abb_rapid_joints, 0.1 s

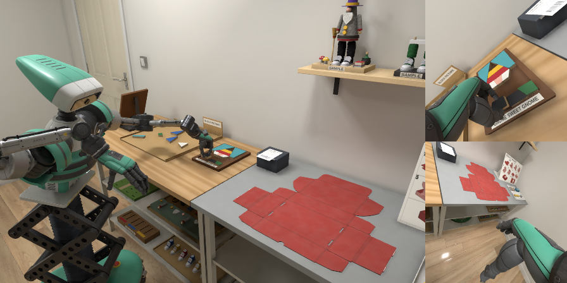R joints 47 117 -11 138 99 -62 44, 404 -290 226, 0 0 -100, 100 0 0, 96, tips 15 -12 123, 21 106 124, 4 106 125, -13 107 122, -28 104 102. L joints 67 51 -51 100 33 -100 81, 588 325 48, -2 1 -100, -64 -77 1, 12, tips 15 -28 124, 16 -65 125, 7 -45 62, -10 -43 56, -22 -41 51. Torso joints 174. Base. Camera 752 -1091 725, -8 92 -39, 100 8 -3
T_ROB_R: MoveAbsJ [47.0,116.5,-11.3,138.2,98.9,-61.5,43.8], vmax, fine, tool0;
T_ROB_R: g_MoveTo 96.0;
T_ROB_R: Set_thumb [14.9,-12.0,123.1];
T_ROB_R: Set_index [21.1,105.6,124.2];
T_ROB_R: Set_middle [3.9,106.3,125.3];
T_ROB_R: Set_ring [-12.6,106.7,121.6];
T_ROB_R: Set_little [-28.2,104.4,102.2];
T_ROB_L: MoveAbsJ [66.7,51.4,-51.1,100.1,32.9,-100.3,81.0], vmax, fine, tool0;
T_ROB_L: g_MoveTo 11.7;
T_ROB_L: Set_thumb [15.5,-28.5,124.0];
T_ROB_L: Set_index [15.9,-65.1,125.0];
T_ROB_L: Set_middle [6.7,-45.2,62.4];
T_ROB_L: Set_ring [-10.0,-42.9,55.7];
T_ROB_L: Set_little [-21.8,-41.4,50.9];
Set_torso [174.2];
Set_base [0.0,0.0,0.0];

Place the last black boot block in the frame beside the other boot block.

T_ROB_R: MoveAbsJ [46.9,116.5,-11.3,138.2,98.9,-61.5,43.9], vmax, fine, tool0;
T_ROB_L: MoveAbsJ [66.3,51.7,-50.9,99.9,33.1,-100.2,80.9], vmax, fine, tool0;
T_ROB_L: g_MoveTo 0.0;
T_ROB_L: Set_thumb [16.2,-37.6,121.5];
T_ROB_L: Set_index [17.1,-56.0,122.9];
T_ROB_L: Set_middle [6.7,-44.4,63.0];
T_ROB_L: Set_ring [-10.4,-42.4,55.8];
T_ROB_L: Set_little [-21.4,-41.4,50.9];
Set_base [-0.1,0.1,0.0];
